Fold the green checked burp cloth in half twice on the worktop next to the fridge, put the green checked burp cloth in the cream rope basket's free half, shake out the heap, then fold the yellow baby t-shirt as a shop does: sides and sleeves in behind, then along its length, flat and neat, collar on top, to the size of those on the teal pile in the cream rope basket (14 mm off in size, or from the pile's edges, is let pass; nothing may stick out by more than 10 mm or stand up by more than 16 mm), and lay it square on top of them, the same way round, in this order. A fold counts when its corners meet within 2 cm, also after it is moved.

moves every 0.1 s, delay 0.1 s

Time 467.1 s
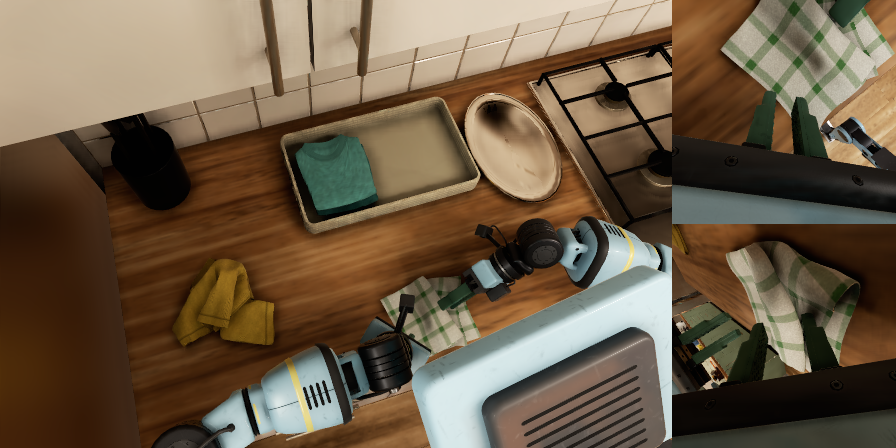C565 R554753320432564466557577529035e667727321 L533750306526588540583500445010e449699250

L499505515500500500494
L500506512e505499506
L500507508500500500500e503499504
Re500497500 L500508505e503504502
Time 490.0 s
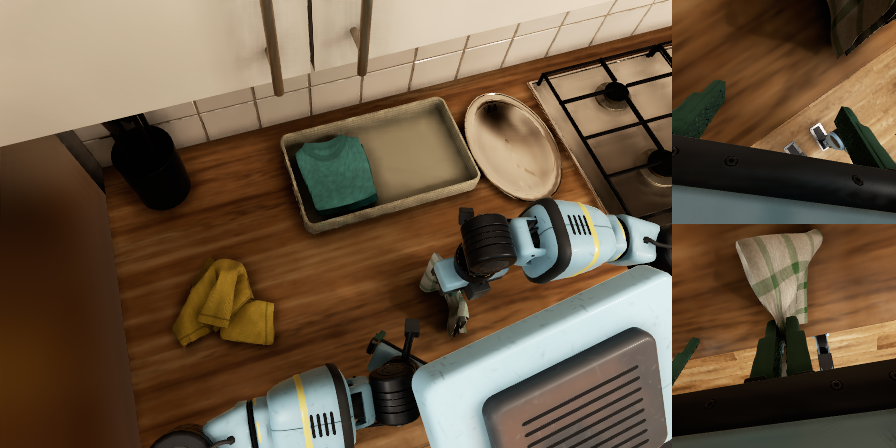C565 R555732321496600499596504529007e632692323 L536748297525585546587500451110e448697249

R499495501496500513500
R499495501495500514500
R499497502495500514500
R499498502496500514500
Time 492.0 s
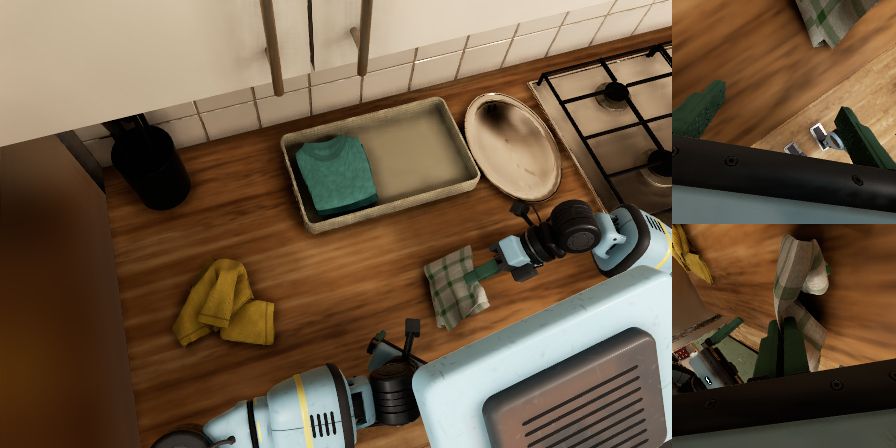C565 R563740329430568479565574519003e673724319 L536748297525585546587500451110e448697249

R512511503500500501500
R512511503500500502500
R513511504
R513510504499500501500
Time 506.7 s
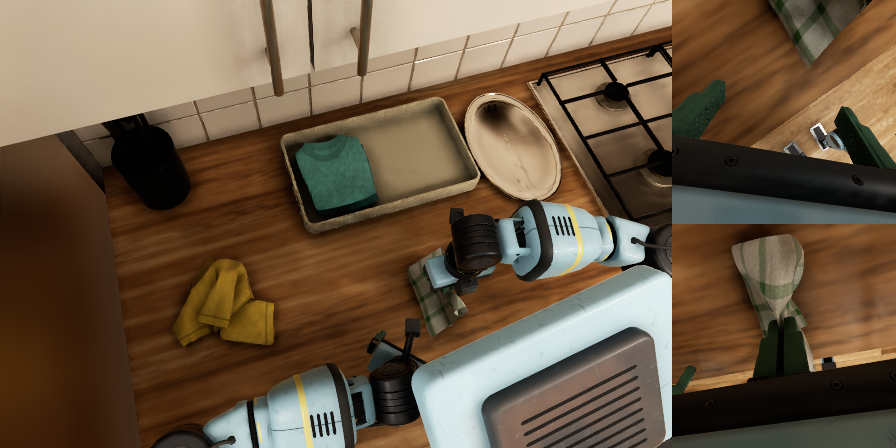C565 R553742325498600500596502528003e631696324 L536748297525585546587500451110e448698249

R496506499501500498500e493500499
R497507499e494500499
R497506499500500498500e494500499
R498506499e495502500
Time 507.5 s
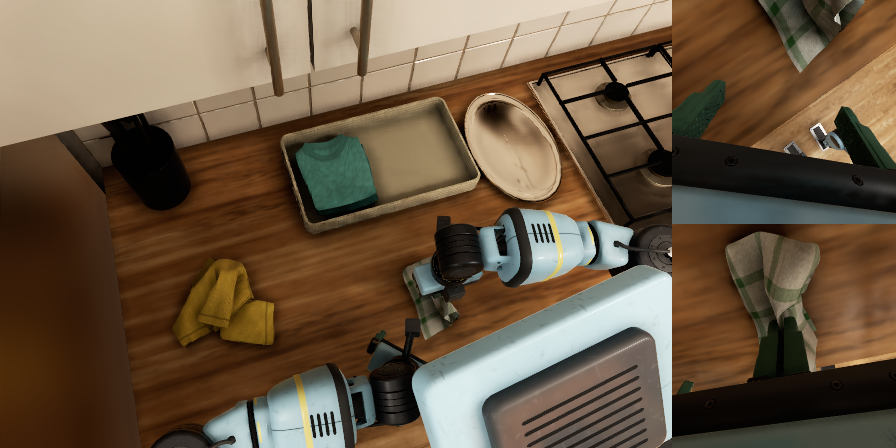C565 R550748325502600501596497528003e626697324 L536748297525585546587500451110e448697249

hold
R500500500
hold
R500499500 L499499500499500500496
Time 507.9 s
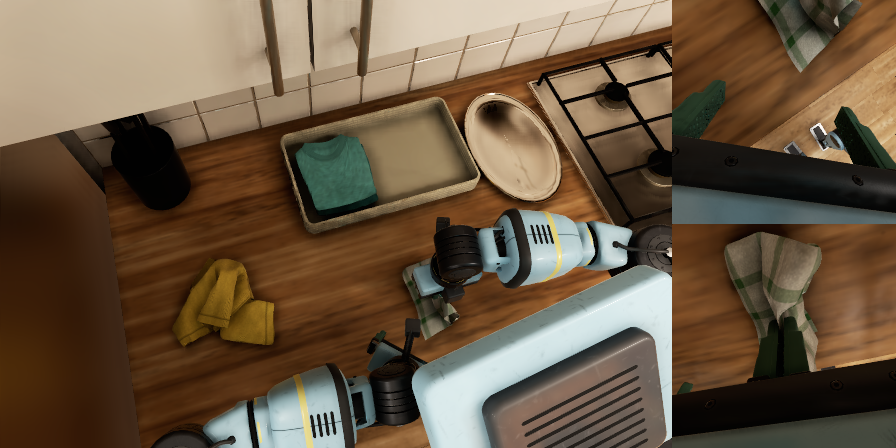C565 R550748324502600501596497528003e626697324 L536749297525585546587500451110e448698249

R501495501499500503500 L496496502497500497500
R503490501498500506500 L491492504494499495492
R504486501497499510500 L487489505490499493500
R504483502496499512500 L484486507487499490493
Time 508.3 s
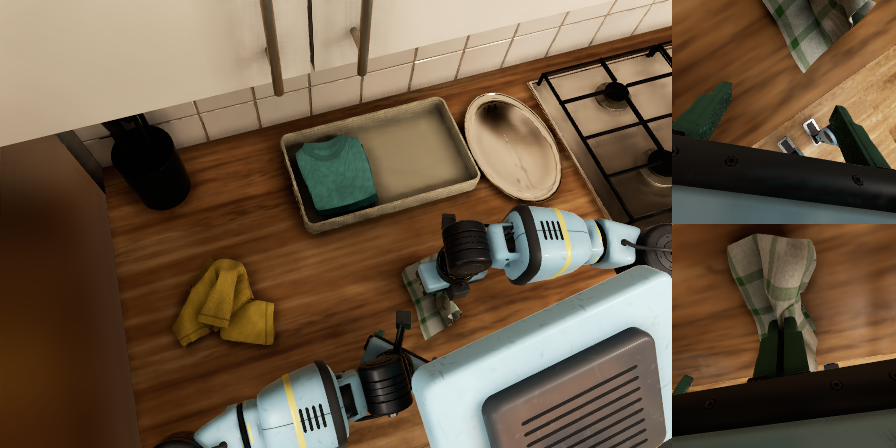C565 R550745325496600499596504528003e629697324 L533746298529587540588492452098e447698246

R504482502496500513500 L484486508486499489500
R504484501496500514500 L486488508487498489495
R504485501495500514500 L488490509489497488500
R503485501495500514500 L489491510490495487496
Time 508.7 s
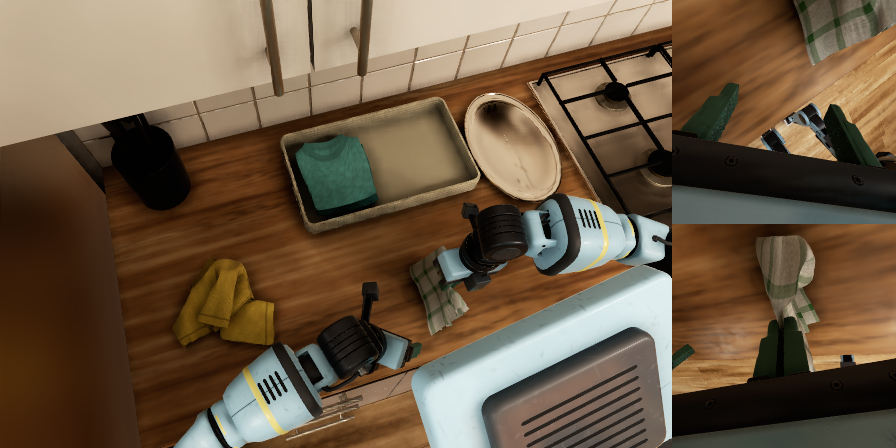C565 R552738325476597493593525528003e640699325 L527740302543587524585469458086e444700241

R502486501496500514500 L489492510490494487500
R503487501496500515500 L489493510491494487495
R503487501495500515500e524511498 L490493511491494486500
R503488501495500514500e523510497 L491494511491494486496e498506497
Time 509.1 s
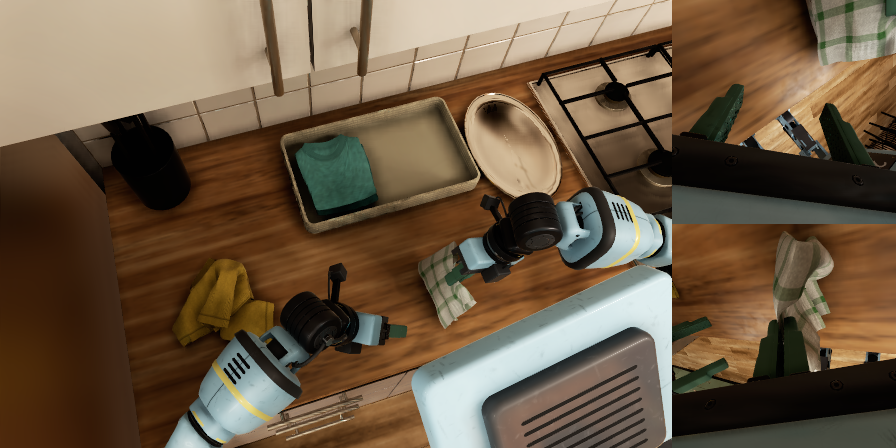C565 R554731326455588486584547526003e651704325 L522737306559579516580447472077e442705238

R502489501495500515500 L492495511491494487500
R501491501496500515500 L493495511492494487495
R501494500496500514500 L496497511492494486500
R501495500496500514500 L497496512493493486496
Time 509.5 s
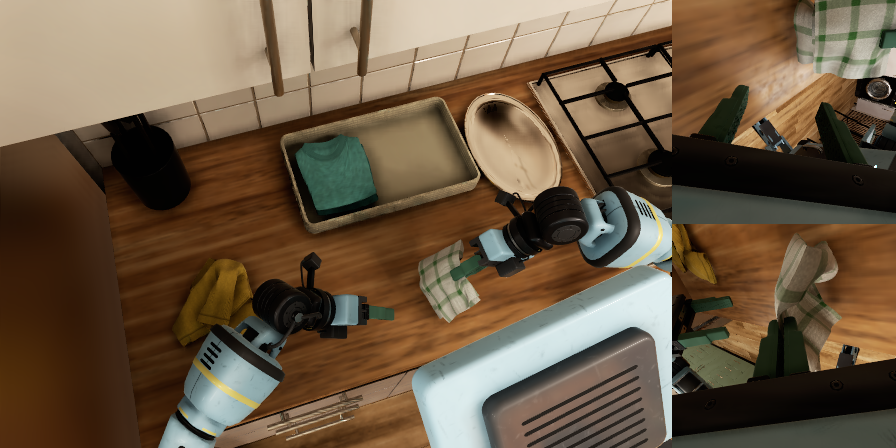C565 R554727326437575481572566522003e660710324 L519734311573567512568428487068e441708238

R501496500495500514500 L498497512495492486500
R500497500496500513500 L498497511497491485496
R500497500496500513500 L498497511498491485500
R500497500496500513500 L498497511498492486500
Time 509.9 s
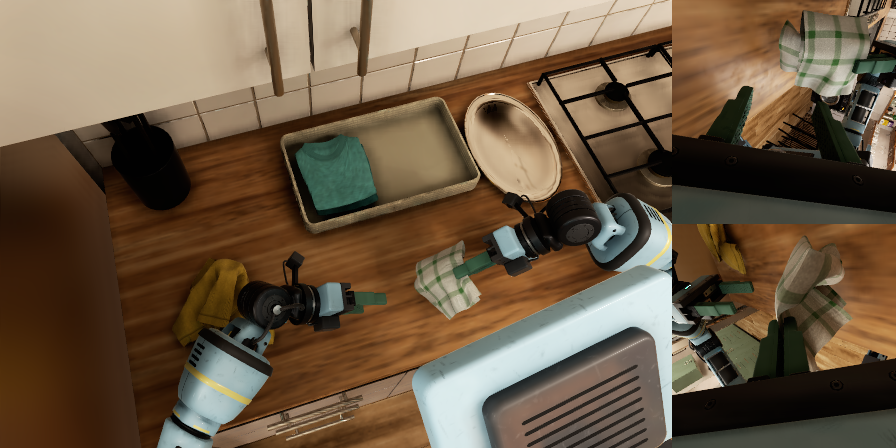C565 R555725326423560477557580517003e667718322 L518733316585551517551414500060e441713237

R500498501496501512500 L499498510498493487500
R500498500497500510500 L499497508498493488496
R499498499498500508500 L499498506498495491500
R499499499498500505500 L499499504499497494500
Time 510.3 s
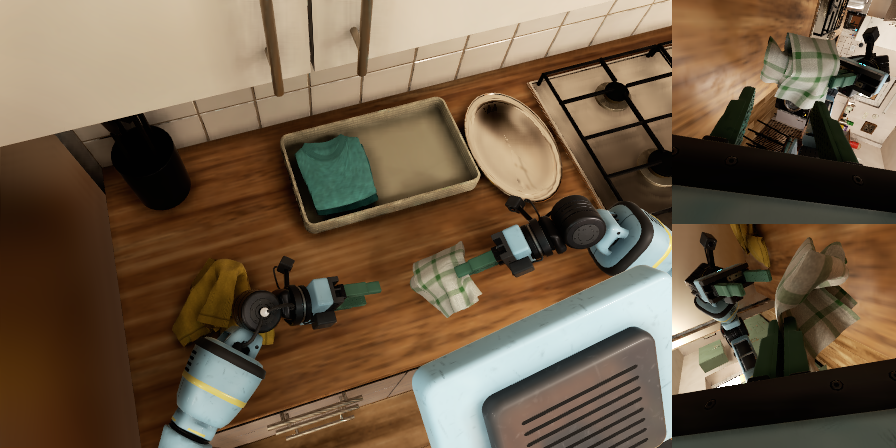C565 R555724326414545474543590513003e671725319 L517732320590535525534406508056e440719234

R500500500499500503500 L500499502500498497500
R500500501
hold
hold
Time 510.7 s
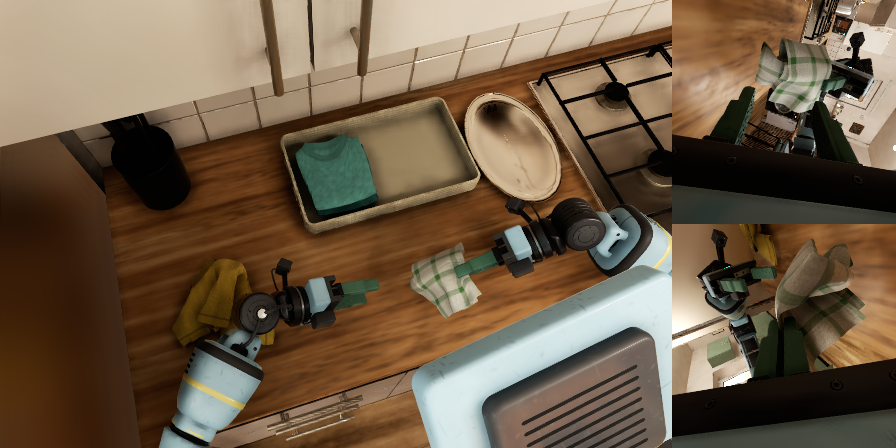C565 R555724326413541474539591512003e672728319 L517731321591531527530405509056e440720234

hold
hold
hold
hold
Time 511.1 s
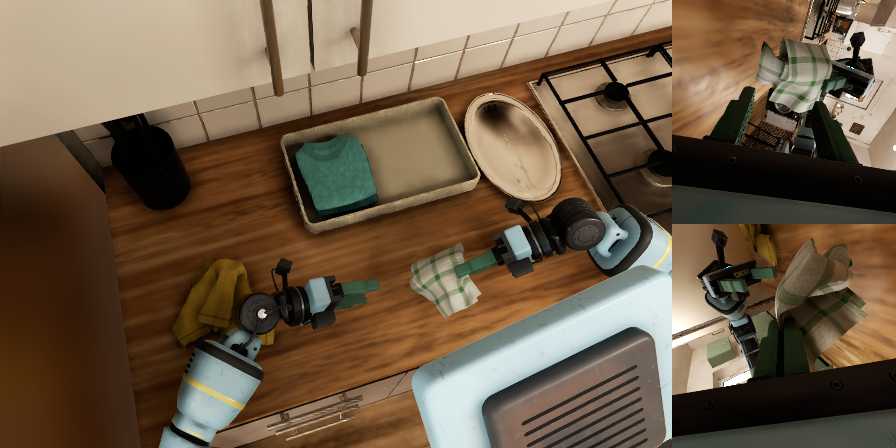C565 R555724326413541473539591512003e672728319 L517731321591531527530405509056e440720234

hold
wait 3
L503503504500500499500
L507506508500500497500
L511508511501500496500
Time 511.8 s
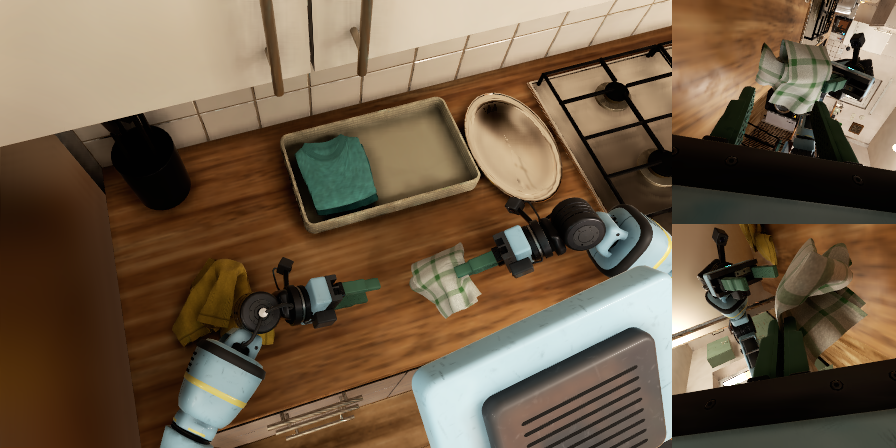C565 R555724326413541473539591512003e672728319 L518732322591530527529405509056e440720234

L513508513501500496500
L515509514501500496500
L516508513502500496497e509519514
Re501496500 L516507512501499495500e510523513
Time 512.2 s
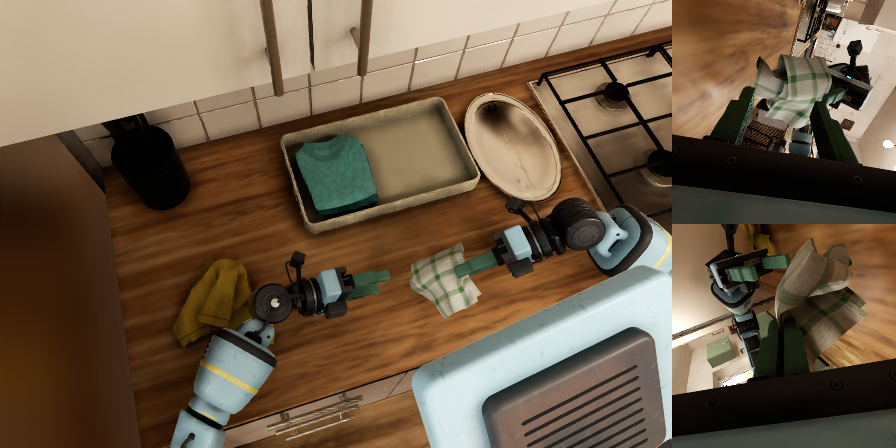C565 R555724326413541474539591512003e672728319 L524736328593524527523403507055e443725240

L517506511501499495500e511522512
L518504510501500497500e511519512
L518504509501500498500e511516513
L519503509e510510512
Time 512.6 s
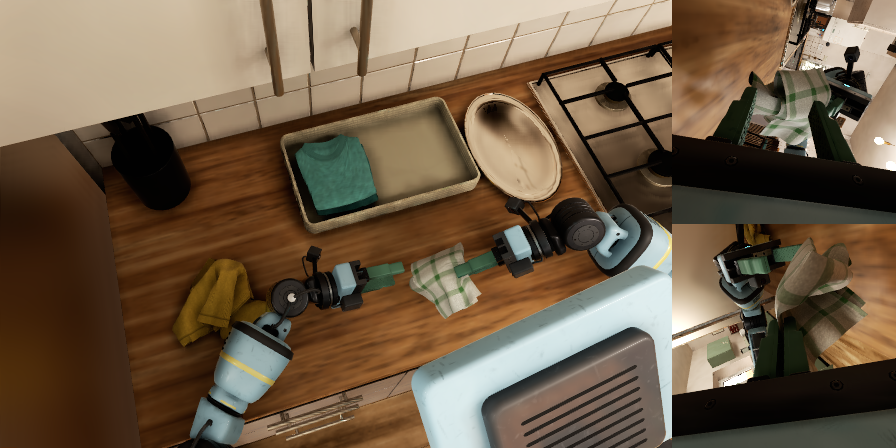C565 R555724326413541473539591512003e672727319 L532738333594518528517402506053e448734246

L519502509
L518502507
L516502506
L512501504
